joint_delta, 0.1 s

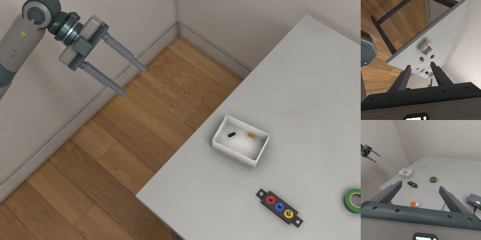R joints -13 53 60 110 -74 89 -13, 438 -566 238, 71 54 -45, 43 -84 -34, 128. L joints 53 34 -24 99 -82 90 -74, 625 132 224, 5 -81 -58, 81 -30 50, 68. Torso joints 643. Camera 210 -312 1147, 37 27 -89, 52 -85 -5

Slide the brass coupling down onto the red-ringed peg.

R499499502500501501499500 L572438403485401526451485
